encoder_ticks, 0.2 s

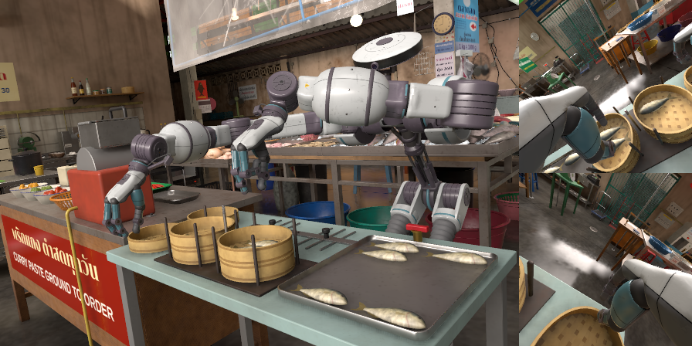R joints 124 36 -88 51 77 -55 18, 1057 -362 74, 0 1 -100, 100 0 0, 18, tips 21 39 153, 30 77 154, 6 78 154. L joints 129 27 -82 88 58 -81 61, 906 18 195, 5 2 -100, -100 0 -5, 21, tips 22 -29 153, 23 -87 155, 8 -54 92. Torso joints 292. Base. Camera 1598 749 379, -69 -71 -15, -70 71 -11
3463,2456,1051,2625,2930,1421,2258,18,21,39,153,30,77,154,6,78,154,3519,2357,1119,3045,2705,1127,2737,21,22,-29,153,23,-87,155,8,-54,92,292,0,0,2048

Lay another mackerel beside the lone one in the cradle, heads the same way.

3465,2456,1052,2626,2929,1420,2259,18,21,39,153,30,77,154,6,78,154,3507,2434,1122,3121,2715,1128,2736,21,22,-29,153,23,-86,155,8,-54,93,291,0,0,2048
